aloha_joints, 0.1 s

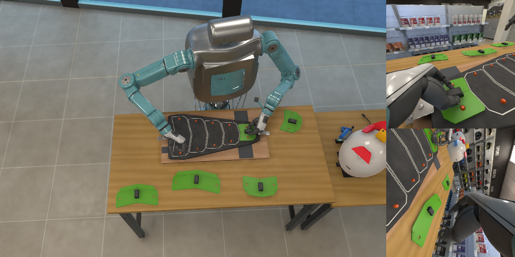R joints -9 73 15 121 80 -44 -50, 468 -370 1007, 55 -17 -82, 43 90 10, 30, tips 15 16 124, 15 77 125, 6 44 74. L joints 14 35 -34 128 37 -58 50, 386 60 896, -12 -60 -79, -98 20 -1, 10, tips 16 -29 124, 15 -64 125, 6 -45 62. Torso joints 323. Base. Camera 1196 -440 2601, -47 10 -88, 25 97 -2
[0.248, 0.616, -0.592, 2.226, 0.640, -1.017, 0.877, 0.11, 0.016, -0.029, 0.124, 0.015, -0.064, 0.125, 0.006, -0.045, 0.062, -0.161, 1.277, 0.260, 2.115, 1.397, -0.761, -0.881, 0.31, 0.015, 0.016, 0.124, 0.015, 0.077, 0.125, 0.006, 0.044, 0.074, 0.323, 0.000, 0.000, 0.000]

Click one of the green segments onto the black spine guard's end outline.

[0.249, 0.616, -0.592, 2.226, 0.641, -1.020, 0.878, 0.14, 0.015, -0.027, 0.124, 0.015, -0.067, 0.125, 0.006, -0.045, 0.062, -0.161, 1.277, 0.259, 2.115, 1.396, -0.760, -0.881, 0.31, 0.015, 0.016, 0.125, 0.015, 0.077, 0.125, 0.006, 0.044, 0.074, 0.323, 0.000, 0.000, 0.000]
